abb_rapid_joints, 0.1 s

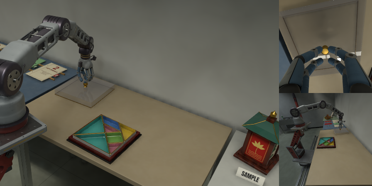R joints -24 77 48 0 55 110, 837 304 94, 0 0 -100, 7 -100 0, 13, tips 19 -15 147, 18 15 147, -18 14 147, -18 -15 147. Torso joints 594. Base. Camera -315 -974 1027, 70 51 -51, 63 -77 9
MoveAbsJ [-23.8,77.1,48.1,0.0,54.8,109.6], vmax, fine, tool0;
g_MoveTo 13.2;
Set_thumb [18.7,-14.6,146.9];
Set_index [18.4,14.6,146.7];
Set_middle [-18.4,14.4,146.7];
Set_ring [-18.4,-14.5,146.7];
Set_torso [593.6];
Set_base [0.0,0.0,0.0];

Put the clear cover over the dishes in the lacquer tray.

MoveAbsJ [-24.0,77.1,48.4,-0.4,54.1,110.0], vmax, fine, tool0;
g_MoveTo 13.3;
Set_index [18.4,15.1,146.8];
Set_middle [-18.4,14.3,146.8];
Set_ring [-18.4,-15.0,146.5];
